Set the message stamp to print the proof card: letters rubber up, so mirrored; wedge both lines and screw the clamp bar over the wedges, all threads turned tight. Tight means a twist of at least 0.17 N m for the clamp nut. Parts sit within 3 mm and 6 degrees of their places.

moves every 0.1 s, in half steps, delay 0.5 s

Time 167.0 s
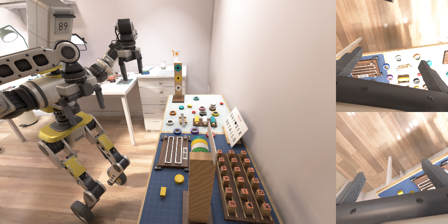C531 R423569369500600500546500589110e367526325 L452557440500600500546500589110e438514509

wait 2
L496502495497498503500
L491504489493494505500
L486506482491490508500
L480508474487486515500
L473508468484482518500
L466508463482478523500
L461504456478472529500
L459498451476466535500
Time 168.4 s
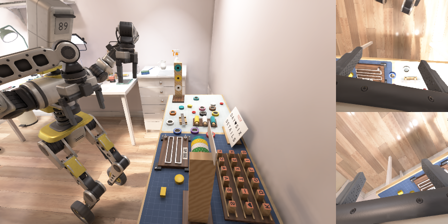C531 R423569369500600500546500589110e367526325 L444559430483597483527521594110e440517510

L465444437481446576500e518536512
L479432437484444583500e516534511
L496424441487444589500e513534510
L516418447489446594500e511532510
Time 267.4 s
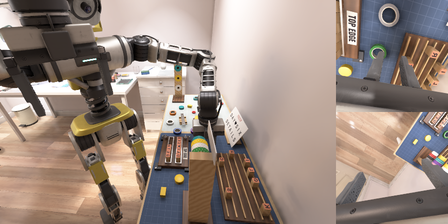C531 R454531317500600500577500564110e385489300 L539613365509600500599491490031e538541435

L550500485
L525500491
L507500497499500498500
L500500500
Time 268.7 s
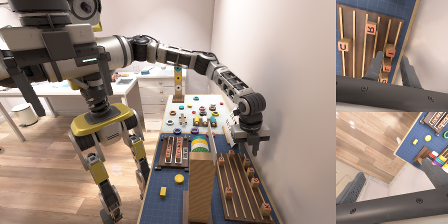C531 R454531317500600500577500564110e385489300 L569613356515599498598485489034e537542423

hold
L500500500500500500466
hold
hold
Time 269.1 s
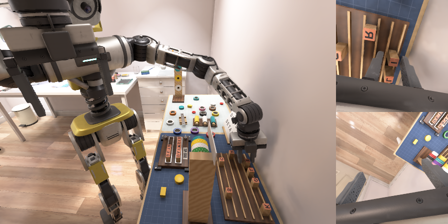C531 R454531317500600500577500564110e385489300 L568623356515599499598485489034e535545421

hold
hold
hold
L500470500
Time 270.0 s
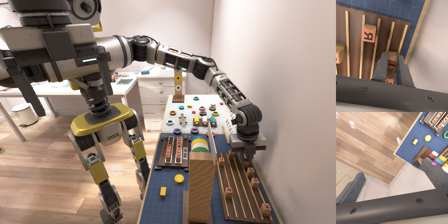C531 R454531317500600500577500564110e385489300 L568621356515599498598485489017e536544422

L396500542501500508500
L396502542501500508500
L394504542503500507500
L394502542503500507500
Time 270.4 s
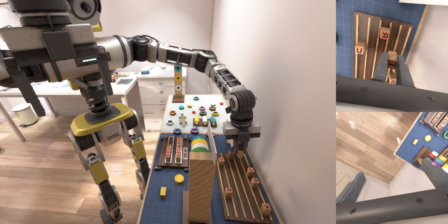C531 R454531317500600500577500564110e385489300 L559610360514599498599486490017e538540428

L393502540501500508500
L394502542501500506500
L396502542501500506500e498504505
L397504539501500508500
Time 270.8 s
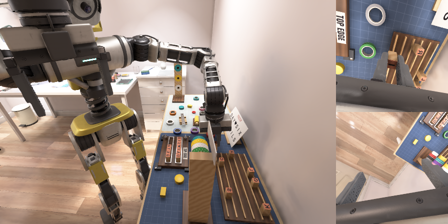C531 R454531317500600500577500564110e385489300 L537609369509600498599491489017e539539439

L407512532501500508500
L422522526
L454532509
L485536496501500502500
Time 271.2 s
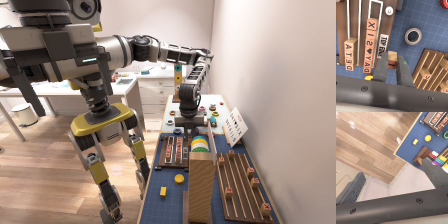C531 R454531317500600500577500564110e385489300 L510610379504600499599496489017e538541444

L500524496
L501508497
hold
hold
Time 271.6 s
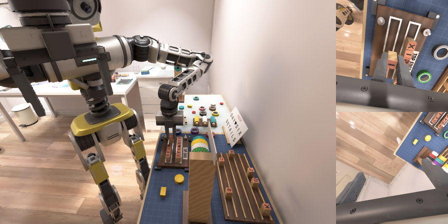C531 R454531317500600500577500564110e385489300 L494614384501600500599499490017e537546441

hold
hold
hold
hold
hold
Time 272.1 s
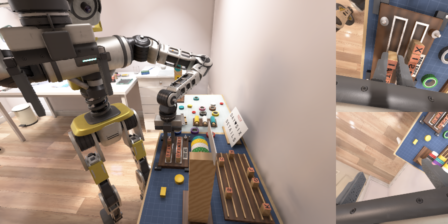C531 R454531317500600500577500564110e385489300 L494617384500600500599500490017e536547440

L500506496
L501512493
L500516496
L500516500
L499512498
L499508498
L499506498
hold
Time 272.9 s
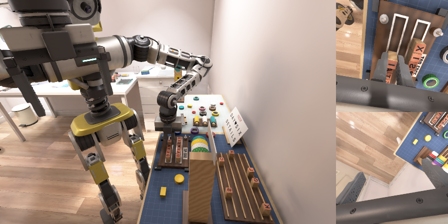C531 R454531317500600500577500564110e385489300 L494619383500600500599500490017e536548439

hold
hold
hold
L500500500500500500510
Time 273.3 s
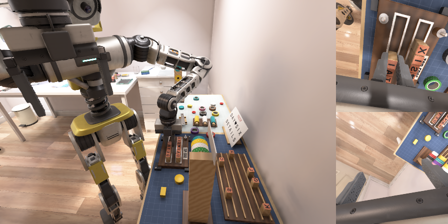C531 R454531317500600500577500564110e385489300 L494621382500600500599500490017e536549439

L500500500500500500508
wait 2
L500486500
L500462500
L519456489499500498500
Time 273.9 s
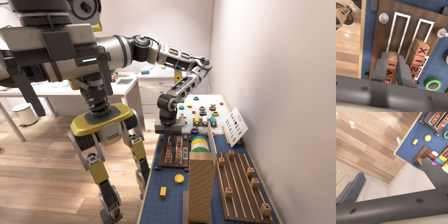C531 R454531317500600500577500564110e385489300 L494621382500600500599500490027e536550439

L552468475
L579482461500500496503
L589492454499500494500
L591498453499500494500e505484487
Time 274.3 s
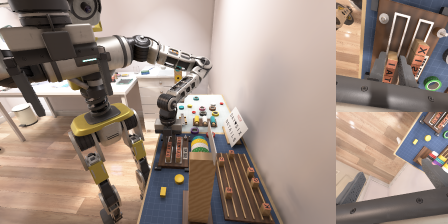C531 R454531317500600500577500564110e385489300 L494619382500600500599500490025e536548439

L592500455e505482482
L592500455498500495500
L591500453499500492500
L591500453499500494503
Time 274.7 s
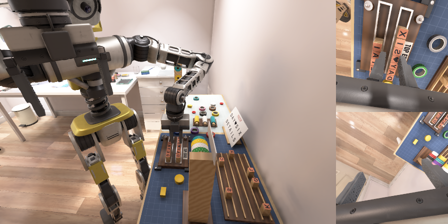C531 R454531317500600500577500564110e385489300 L504613377502600500599498490028e537544439

L592498455499500494500
L592498455499500494504
L591500453499500494500
L589500454498500495500
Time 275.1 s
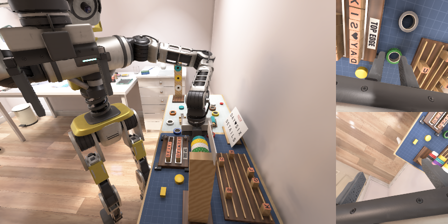C531 R454531317500600500577500564110e385489300 L527613366506600499599494490028e538541434

L587498455498500495500
L573498463499500494500
L551500473499502494500
L530500484
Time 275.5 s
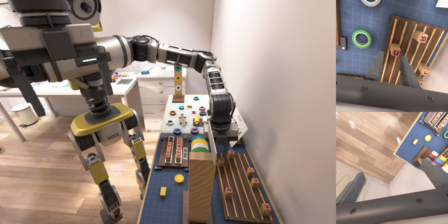C531 R454531317500600500577500564110e385489300 L545613357510600499599490490032e538541427

L513500494
hold
hold
hold
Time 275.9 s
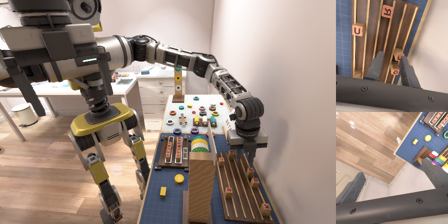C531 R454531317500600500577500564110e385489300 L565612347514599499599486490032e534542413

hold
hold
L498502501
hold
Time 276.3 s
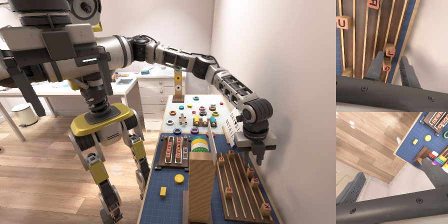C531 R454531317500600500577500564110e385489300 L567612345515599498598485489032e534542412

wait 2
L500524500
L500548500e491514489
L500550500
L502536499
L500522500
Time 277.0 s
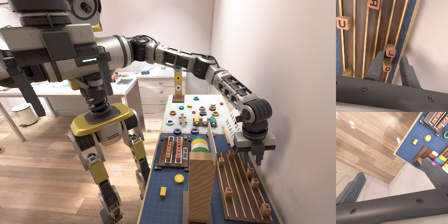C531 R454531317500600500577500564110e385489300 L567613346515599498598485489032e534542412

hold
hold
L499498498500500500468
hold
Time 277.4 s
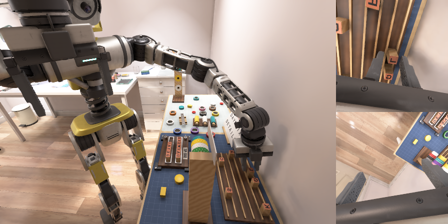C531 R454531317500600500577500564110e385489300 L567620346515599499598485489032e532545410

L500500500
hold
hold
hold
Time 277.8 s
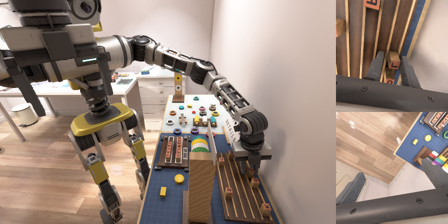C531 R454531317500600500577500564110e385489300 L567623346515599498598485489032e532546409

L500474500
L496448502
L478436514
L454442529501498502500
L432466543501498506500
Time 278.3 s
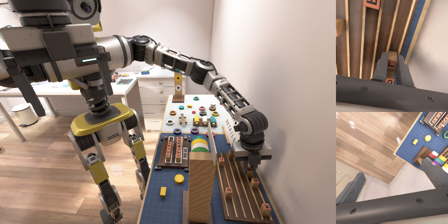C531 R454531317500600500577500564110e385489300 L567623346515599498598485489017e532546409

L415490551501500508500e515492563
L409502556501500506500e511490561
L409502556501500506500e507494556
L409502556501500508500
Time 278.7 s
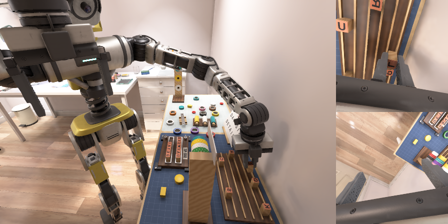C531 R454531317500600500577500564110e385489300 L564612348515599498598485489017e536541418

L409502556503500507500
L409502556502500505500
L409502556501500506500
L409504556501500508500
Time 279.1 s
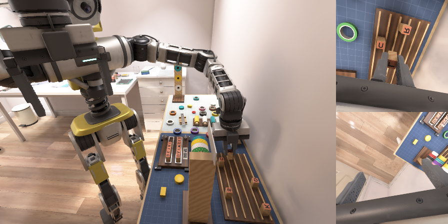C531 R454531317500600500577500564110e385489300 L548609357512599498599488490017e538539429

L409502556501500508500
L409502556501500506500
L412504554502500505500e498504514
L423512543502500505500
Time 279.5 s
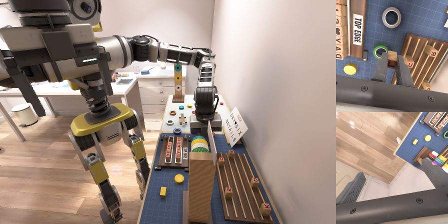C531 R454531317500600500577500564110e385489300 L526609371507600499599493489017e538540441

L439524529
L464534513
L488534499499500503500
L500522496
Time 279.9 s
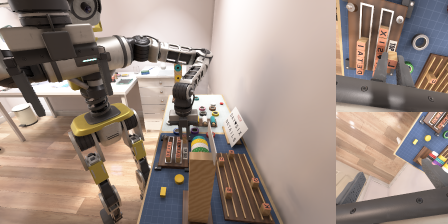C531 R454531317500600500577500564110e385489300 L505610383503600499599497489017e537541446

L501508497500500500500
hold
hold
hold
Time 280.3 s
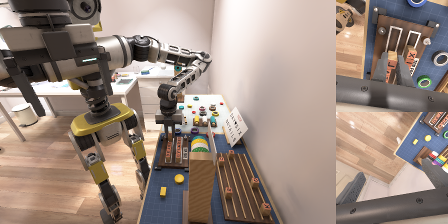C531 R454531317500600500577500564110e385489300 L494615389501600500599500489017e536546445

hold
L500498500
hold
hold
